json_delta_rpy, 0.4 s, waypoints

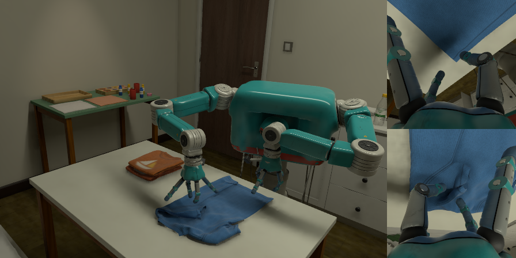R 519 -210 63, 9 7 -99, 70 71 11, 30, tips 0 -22 123, 93 0 112, 0 22 123, -96 0 108. L 331 18 75, -1 0 -100, -37 -93 0, 43, tips 0 29 124, 96 0 109, 0 -28 124, -96 0 108. Base. Camera 1399 163 655, -87 -37 -33, -41 91 3

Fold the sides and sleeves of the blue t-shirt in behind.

{"right": {"position": {"x": 19.3, "y": 14.0, "z": -35.5}, "rotation": {"roll": 8.0, "pitch": -8.3, "yaw": -2.9}, "grip": 0.23, "thumb": {"thumb_x": 0.0, "thumb_y": 0.3, "thumb_z": 0.0}, "index": {"index_x": 3.5, "index_y": 0.0, "index_z": -3.4}, "middle": {"middle_x": 0.0, "middle_y": 0.1, "middle_z": 0.0}, "ring": {"ring_x": 0.3, "ring_y": 0.0, "ring_z": 0.3}}, "left": {"position": {"x": -3.0, "y": 14.3, "z": -21.6}, "rotation": {"roll": -2.1, "pitch": 0.3, "yaw": 0.1}, "thumb": {"thumb_x": 0.0, "thumb_y": 0.1, "thumb_z": 0.0}, "index": {"index_x": 0.1, "index_y": 0.0, "index_z": 0.2}, "middle": {"middle_x": 0.0, "middle_y": -0.1, "middle_z": -0.1}, "ring": {"ring_x": 0.2, "ring_y": 0.0, "ring_z": 0.5}}, "base": {"forward": 2.0, "left": 0.1, "turn_left": -0.1}}
